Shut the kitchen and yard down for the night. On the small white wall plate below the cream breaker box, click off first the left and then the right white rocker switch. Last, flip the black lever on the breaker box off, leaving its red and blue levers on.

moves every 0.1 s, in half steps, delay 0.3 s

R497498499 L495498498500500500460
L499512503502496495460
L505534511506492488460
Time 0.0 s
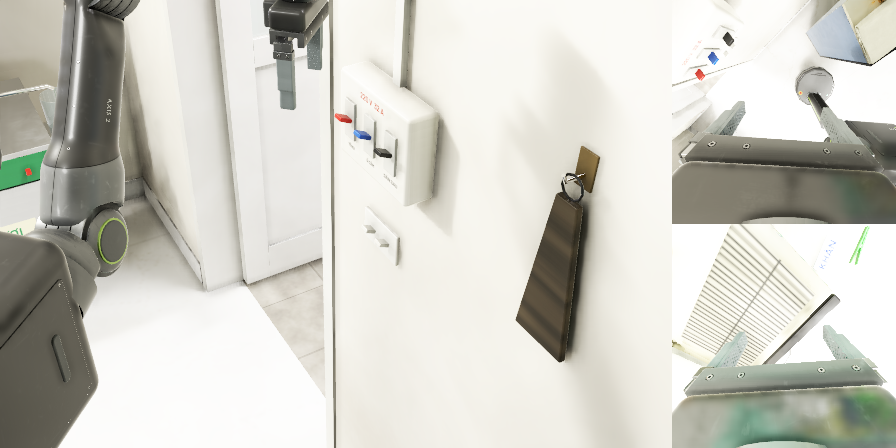C538 R513751309500600500473500404110e445721319 L488629493500600500473500404110e418596508

L511554519509488482500
L519568522513484476500
L525574519517482474500
L527572516519482475500
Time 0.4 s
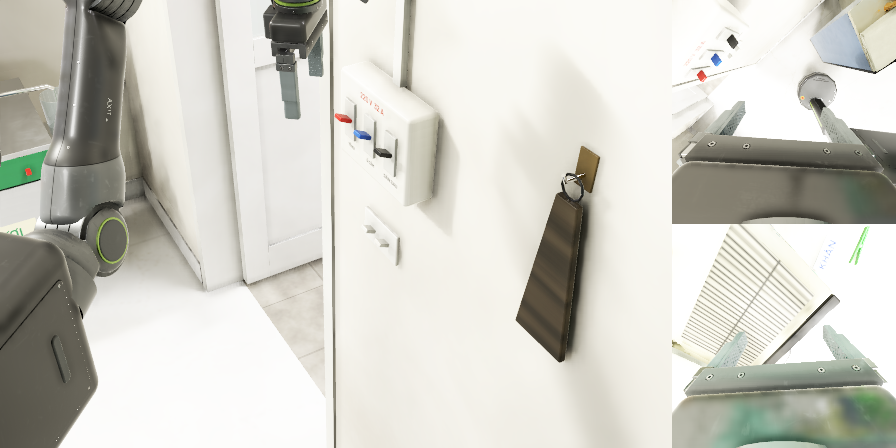C538 R513751309500600500473500404110e445721319 L489634495506600503477504403110e418599512

L526570512519482475460
L525570510519482475460
L526570512517482476460
L525568515517482474460
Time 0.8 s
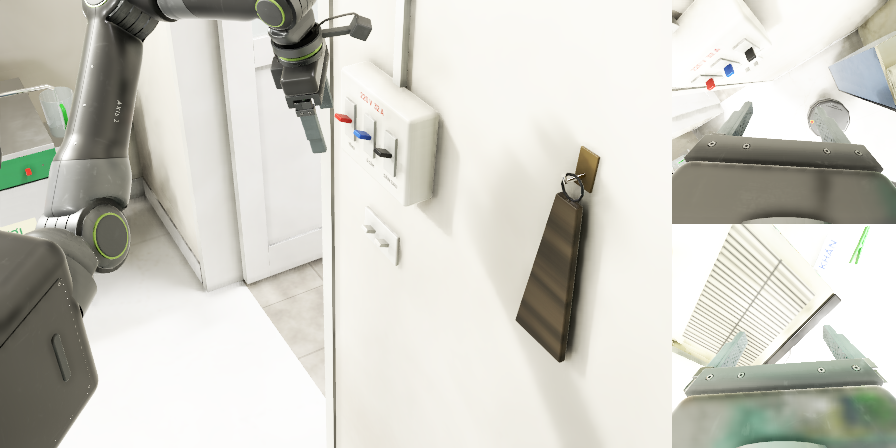C538 R513750309500600500473500404110e445721319 L495650500523596518493520402082e420611525

L522568518518482473460
L520568519518482473469
L517566521516484473500e542576522
L513566523515486471500e535574521
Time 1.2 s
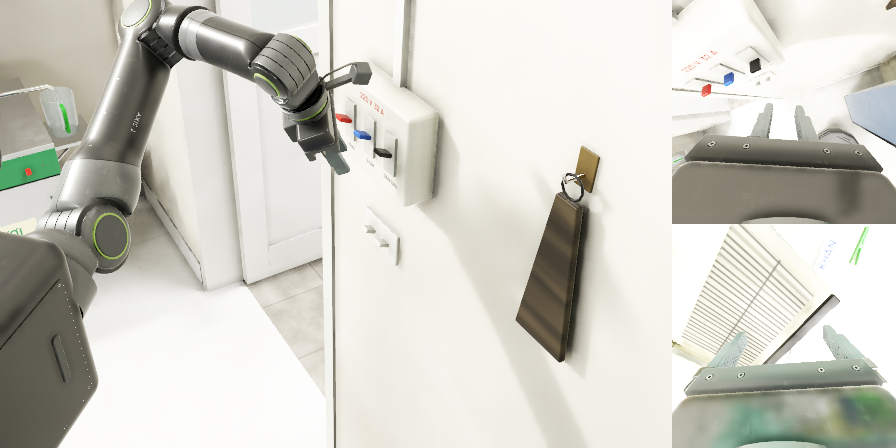C538 R513750309500600500473500404110e445721319 L502666502537586535512533406024e429626534

L514568529514486469500e511522504
L507566534514486469500e503496496
R495498498 L505562538512488470500e505518506
L504558540510492469500e502574519
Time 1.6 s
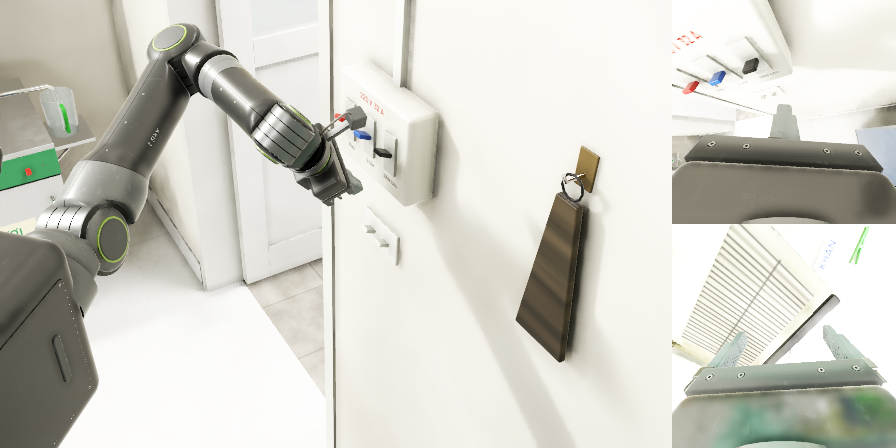C538 R513751309500600500473500404110e445721319 L508682507549572550531539413000e437639538

L502558546509492467500e490598531
R498500501 L499558554509492467500e475604527
L494556558509494467500e463606524
L492554557508494465500e446612521
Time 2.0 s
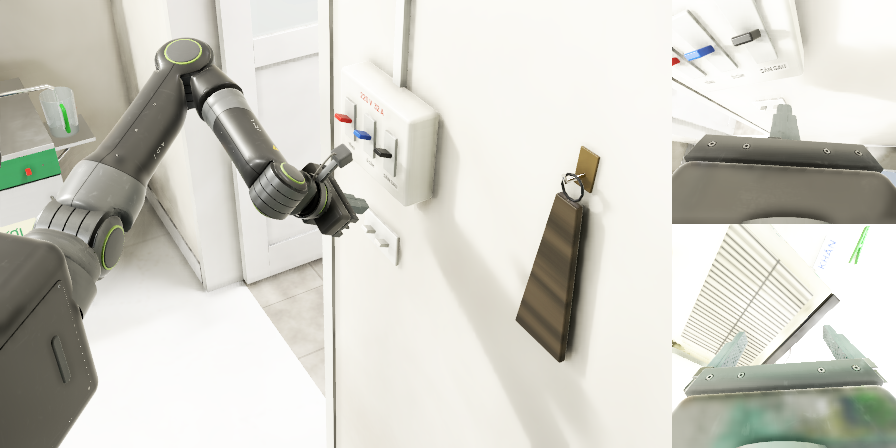C538 R513750308500600500473500404110e445721319 L511696514560554559547536420000e437646540

L488550559507496463500e435614513
L486550560507496463500e425612505
L485550561507498463500e420612494
L486550560505498464500
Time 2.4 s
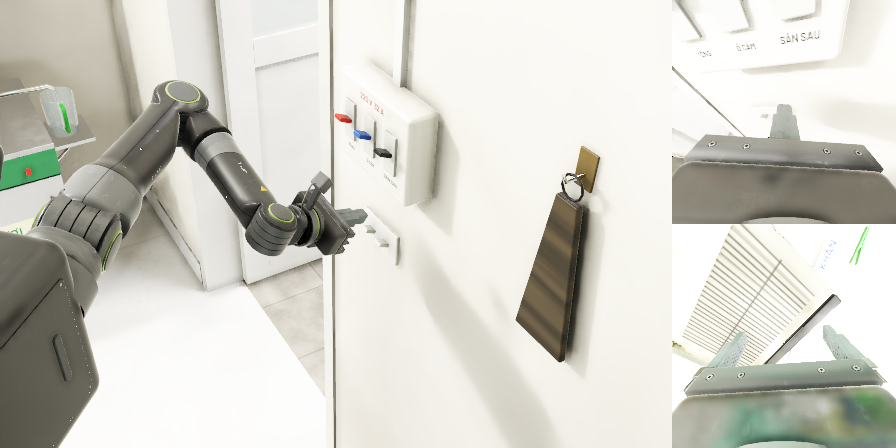C538 R513751309500600500473500404110e445721319 L511710527568534565559527424000e430668545

L486550558507498463500
L484550559508498465500
L485546552507498468500
L489538541505498473500
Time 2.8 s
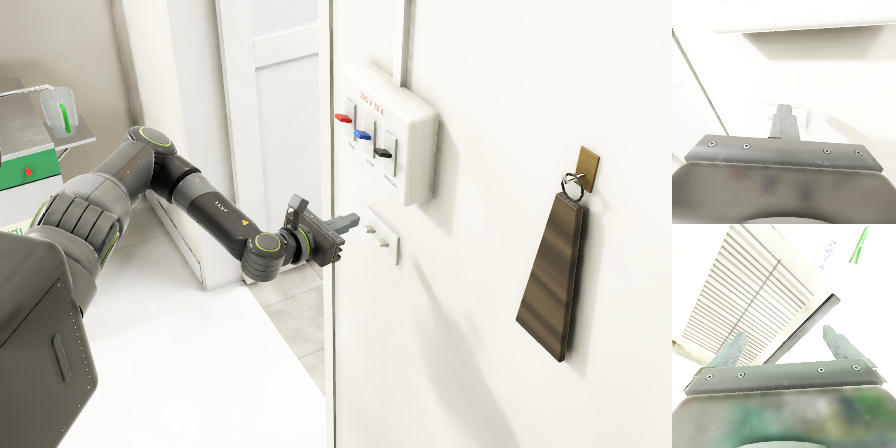C538 R513750309500600500473500404110e445721319 L508722541573512567566512426000e413690544

L492526526503500483500
L494510510503500492500
L496498500
L497496499500500500500
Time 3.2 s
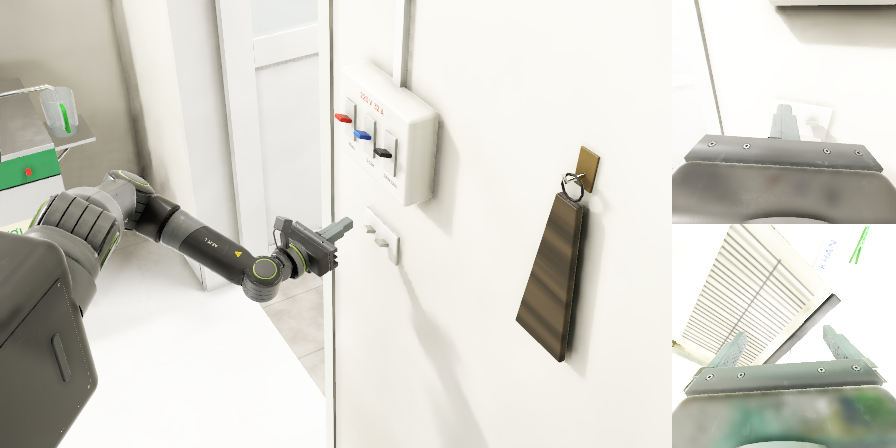C538 R513751309500600500473500404110e445721319 L505732551572493569569501428000e402708537

hold
L508498503
L526498512
L538502519
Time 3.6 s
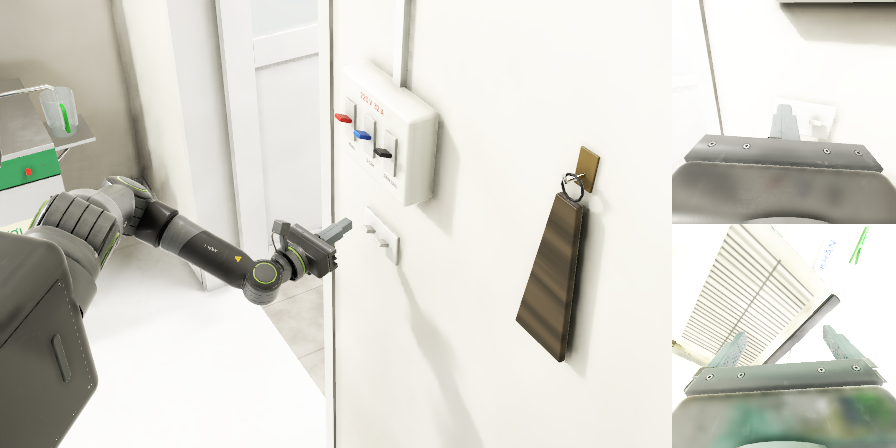C538 R513751309500600500473500404110e445721319 L505733552572491569569500427000e401710536

L541506520
L530516517
L512526507
L501530502
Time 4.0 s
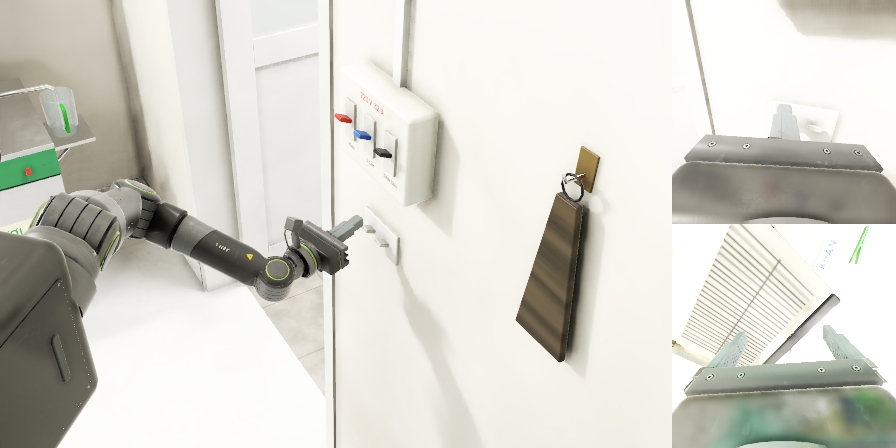C538 R513751309500600500473500404110e445721319 L512733555572491569569500428000e405712535

L498530501
L501522502
L500508500
L498496496
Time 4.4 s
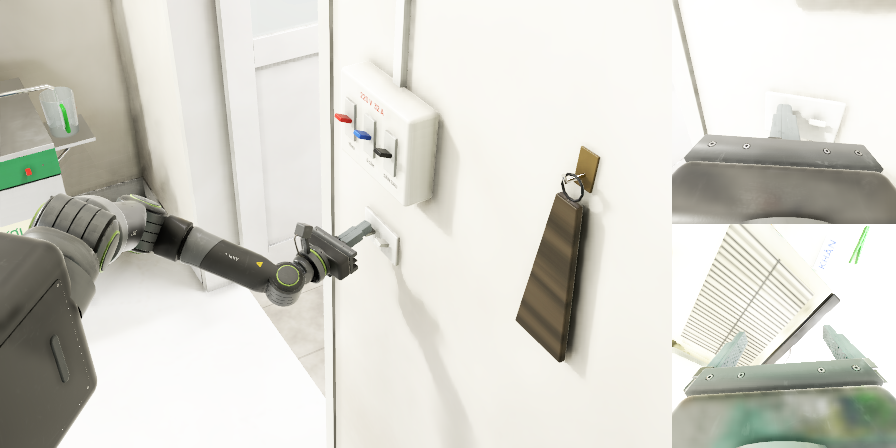C538 R513750308500600500473500404110e445721319 L515739557572491569569500428000e407718532

L498476492
L504462480
L510464464
L519476456
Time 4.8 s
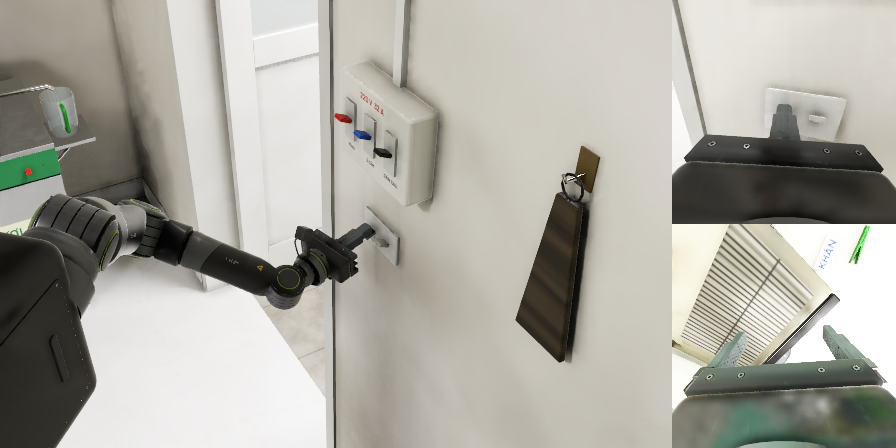C538 R513751309500600500473500404110e445720319 L515739557572491569569500428000e408719531

L524494457
L520512468
L510526484
L503530496
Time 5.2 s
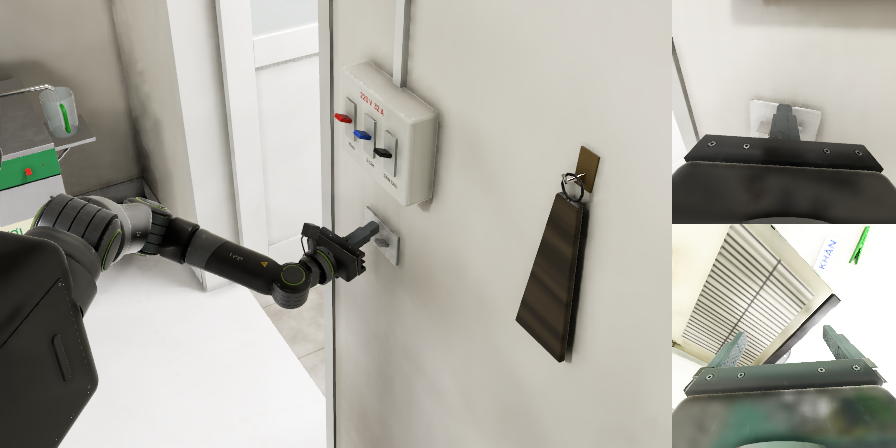C538 R513750309500600500473500404110e445721319 L519733549572491569569500428000e410719531

L498530501
L498522501
L496510497
L486500493
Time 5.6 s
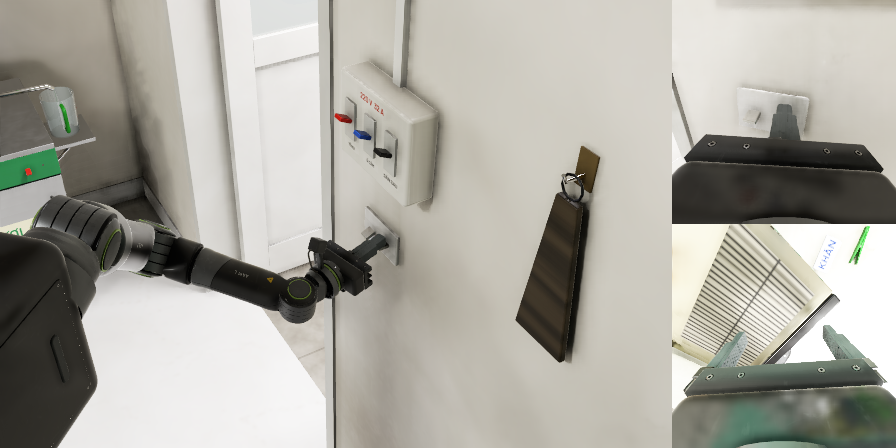C538 R513750309500600500473500404110e445721319 L521739546572491569569500428000e412726525

L471480485
L466450476502498499500
L473428466506494495500
L478414459509492491500
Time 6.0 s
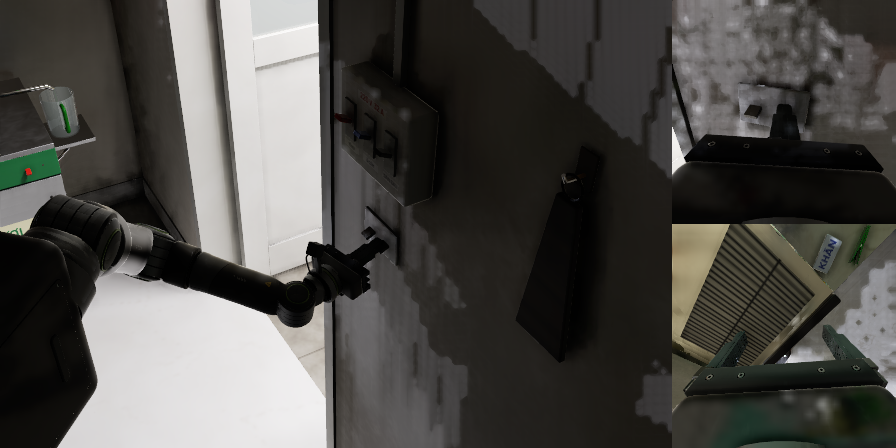C538 R513751309499600500473500404110e445721319 L520740545572491569569500428000e411728524

L483404455511490490500
L483402455513490489500
L483402455513490489500
L481400456513490489500
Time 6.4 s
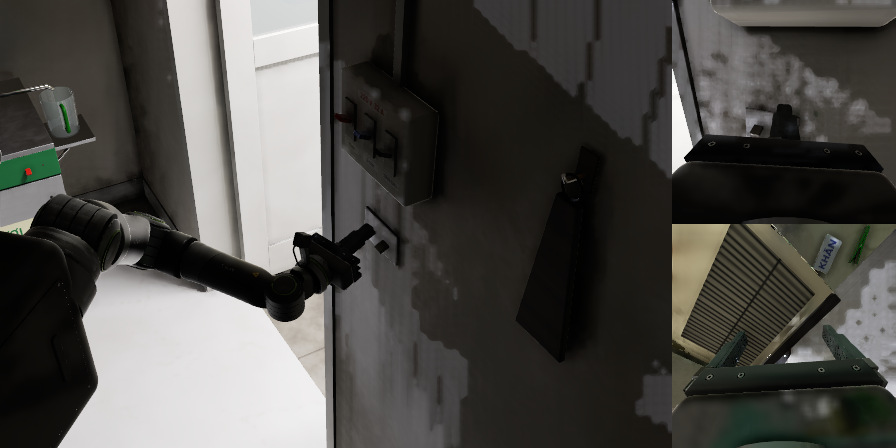C538 R513750309500600500473500404110e445721319 L514723538569485571572501431000e409724527

L479398457511490490500
L480396458511490490500
L485396459513490489500
L491396462513490489500
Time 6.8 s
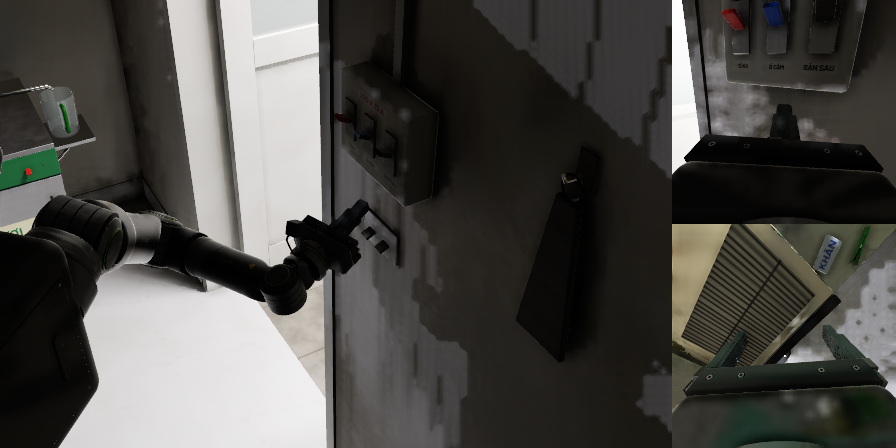C538 R513751309500600500473500404110e445721319 L511702528562474574577501436000e415723528

L496394469511490490500
L501404475509490491500
L506424484507492492500
L504450489506496495500
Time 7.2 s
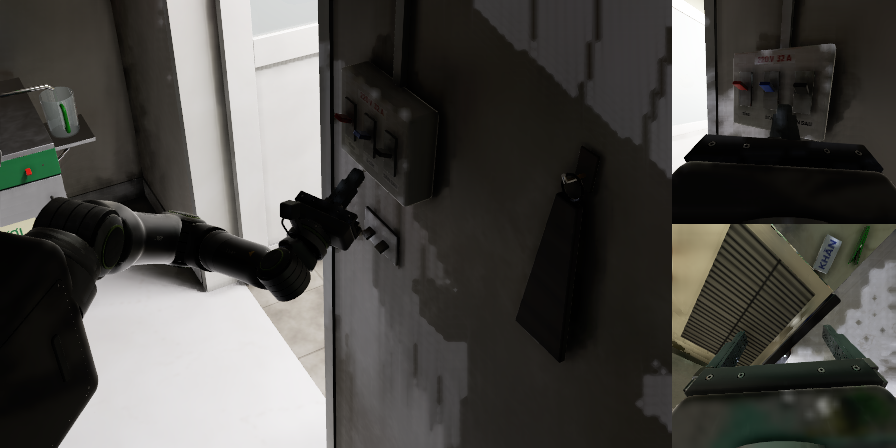C538 R513751309500600500473500404110e445721319 L509679520554464576582501442000e427722526

L498476496
hold
hold
hold
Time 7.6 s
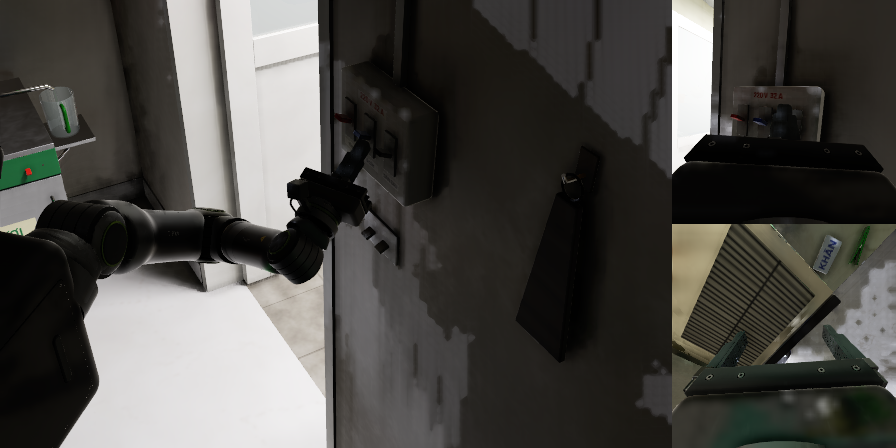C538 R513751309500600500473500404110e445721319 L511665516549458577584500446000e439718525

hold
L496498497
L496496495
L494496496
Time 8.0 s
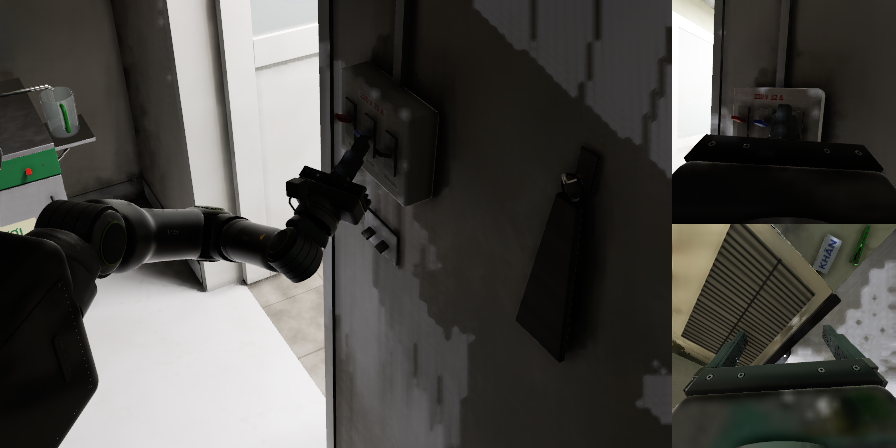C538 R513751309500600500473500404110e445721319 L510665517549458576584500446000e440718525

hold
hold
hold
L511500510
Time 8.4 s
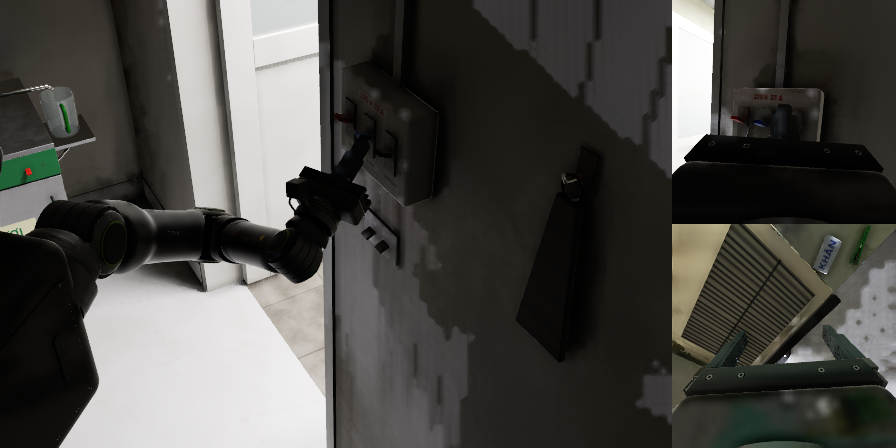C538 R513751309500600500473500404110e445721319 L510665516549458576584500446000e440718525

L527502520
L530502521
L528506518
L518518509
L506530504
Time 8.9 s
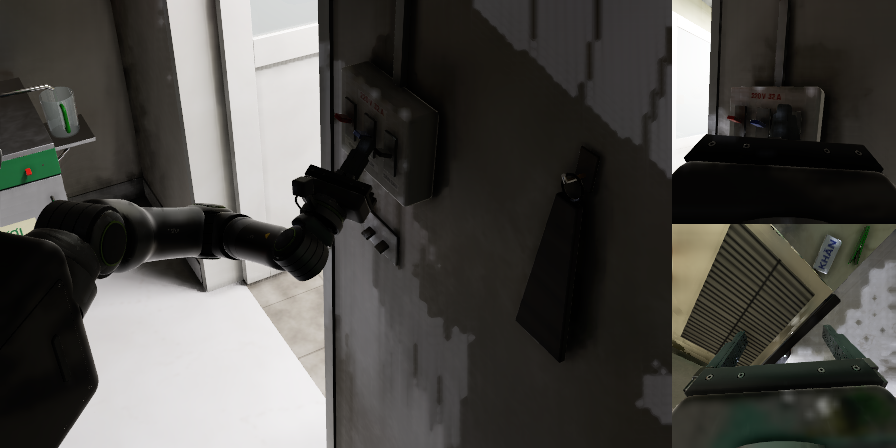C538 R513751309500600500473500404110e445721319 L513665519549457576584500446000e440716526

L498534501
L504534503
L504520503
L493504499
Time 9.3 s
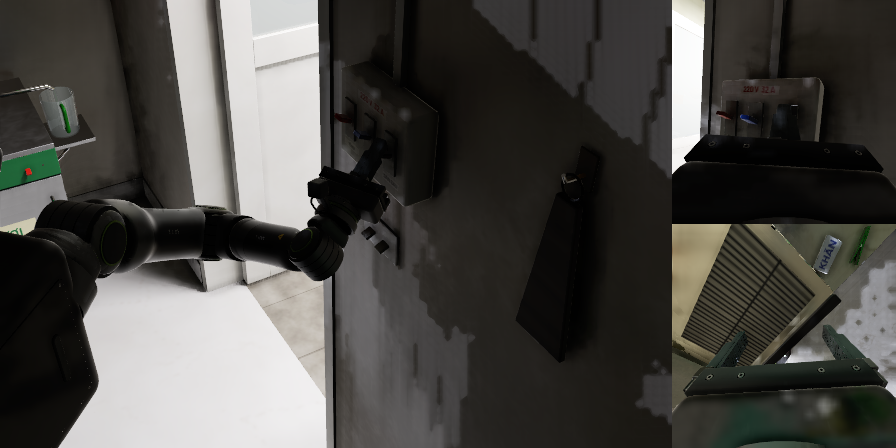C538 R513750309500600500473500404110e445721319 L517669521548457576584500446000e440718525

L478502491
L460500481
L449502473
L446508470500500500540
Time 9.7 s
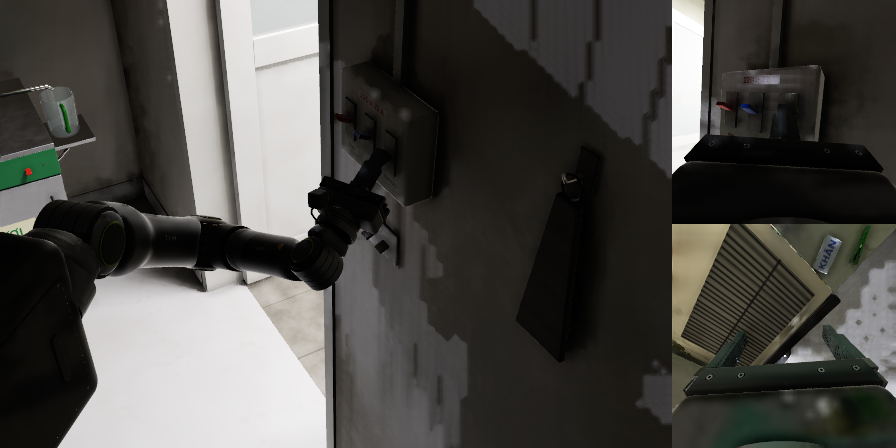C538 R513751309500600500473500404110e445720319 L518673521548457576584500446000e438721523

L449514471500500500540
L449516471502500499540
L440524467501500497540
L431530462499500498540
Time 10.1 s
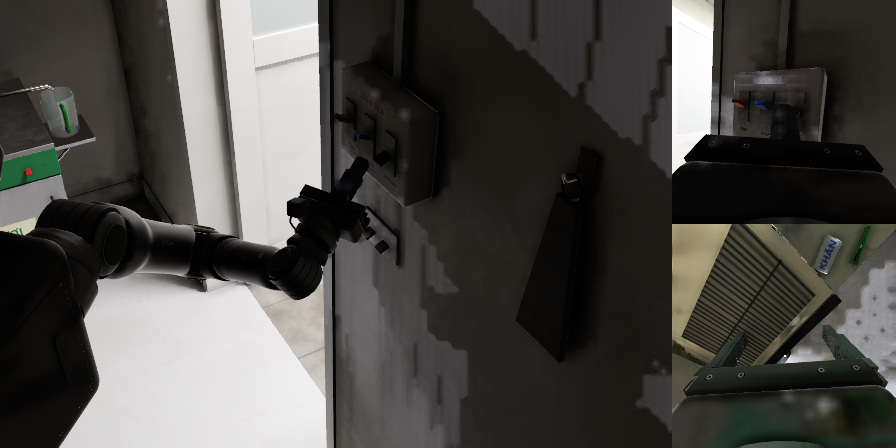C538 R513750309500600500473500404110e445721319 L509675516549458576584500446000e433726521

L437526466500498500540
L452520474502498499540
L473510486502500499540
L491502495500500500540
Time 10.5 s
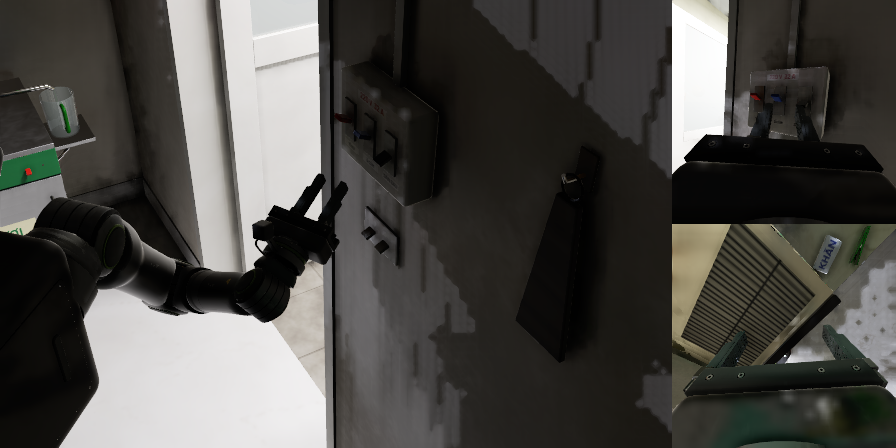C538 R513751309500600500473500404110e445721319 L496680509549458576584500446040e421739509

L498500501500500500527
hold
L497498499
hold
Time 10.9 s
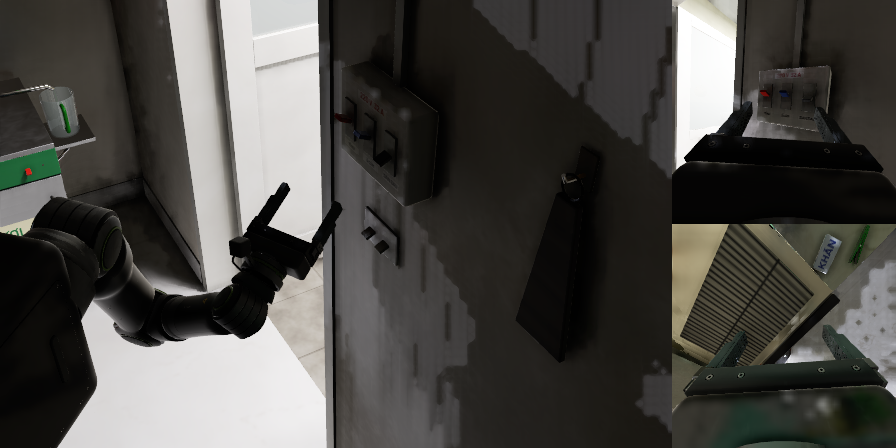C538 R513751308500600500473500404110e445721319 L490683505549458577584500446097e414745501

hold
hold
hold
hold
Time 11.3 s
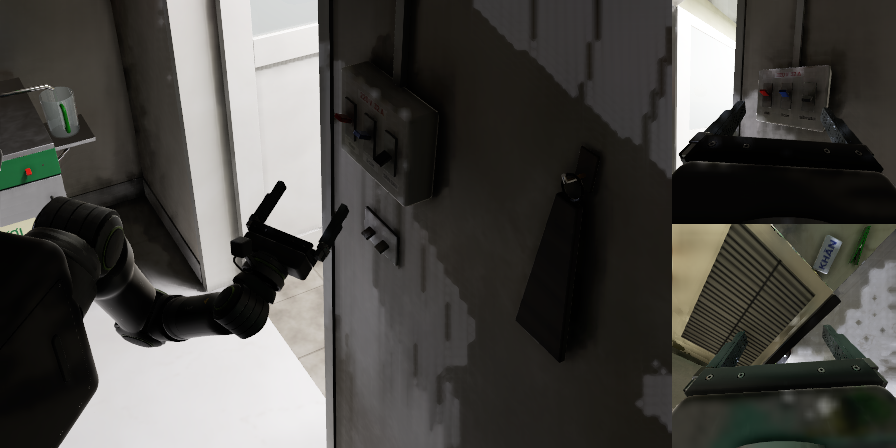C538 R513750309500600500473500404110e445721319 L490683505549458576584500446110e414745501

hold
hold
hold
hold
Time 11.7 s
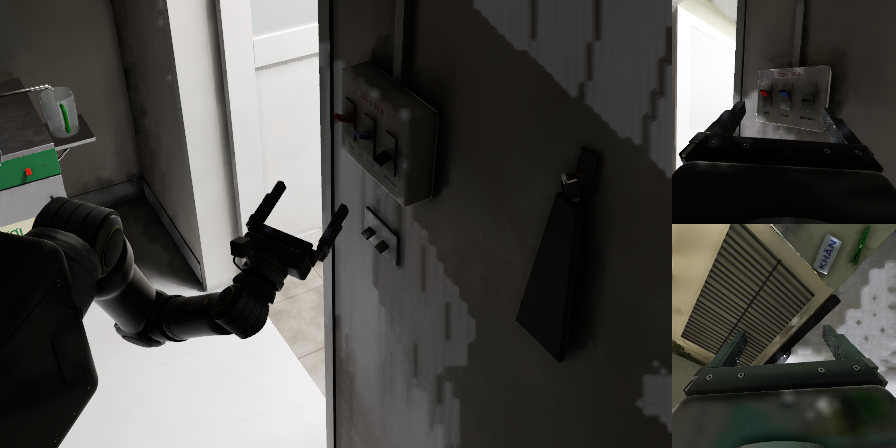C538 R513751309500600500473500404110e445721319 L490683505549458576584500446110e414745501

hold
hold
hold
hold
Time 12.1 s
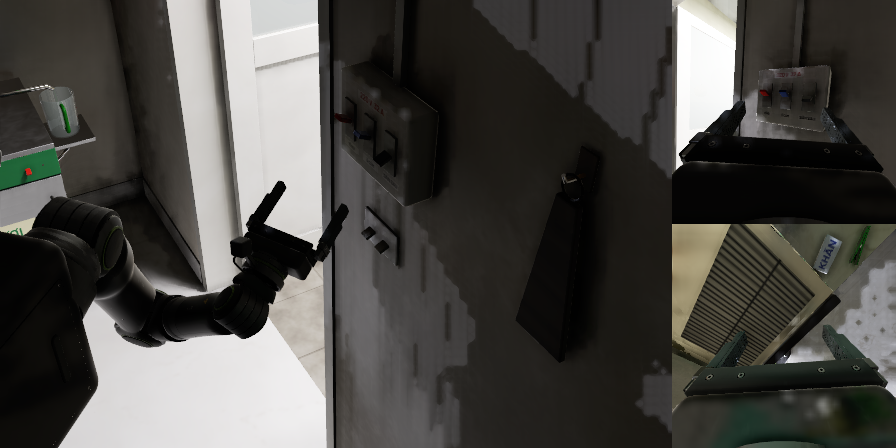C538 R513751309500600500473500404110e445721319 L490683505549458576584500446110e414745501

done
